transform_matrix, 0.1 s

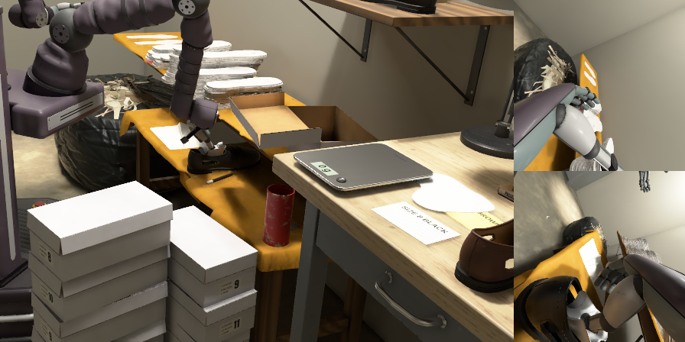R 392 -473 77, 56 -17 -81, 56 80 21, 55, tips 19 5 140, 21 75 141, 4 75 140, -13 76 136, -27 78 121. L 599 81 425, 58 -80 17, -80 -51 33, 114, tips 15 24 137, 21 -109 141, 4 -109 141, -13 -110 136, -28 -111 118. Camera -1429 -1173 829, 88 25 -40, 31 -95 8
right matrix: -0.612 0.557 0.562 0.392 0.570 0.803 -0.175 -0.473 -0.548 0.213 -0.809 0.077; gripper: 0.055; thumb: 0.019 0.005 0.140; index: 0.021 0.075 0.141; middle: 0.004 0.075 0.140; ring: -0.013 0.076 0.136; little: -0.027 0.078 0.121
left matrix: 0.177 -0.795 0.580 0.599 0.329 -0.507 -0.797 0.081 0.928 0.332 0.171 0.425; gripper: 0.114; thumb: 0.015 0.024 0.137; index: 0.021 -0.109 0.141; middle: 0.004 -0.109 0.141; ring: -0.013 -0.110 0.136; little: -0.028 -0.111 0.118

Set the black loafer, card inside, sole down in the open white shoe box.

right matrix: -0.615 0.556 0.559 0.391 0.575 0.801 -0.165 -0.471 -0.540 0.220 -0.812 0.078; gripper: 0.053; thumb: 0.015 0.008 0.140; middle: 0.004 0.076 0.141; little: -0.027 0.079 0.121
left matrix: 0.176 -0.795 0.580 0.599 0.330 -0.507 -0.796 0.081 0.928 0.332 0.173 0.425
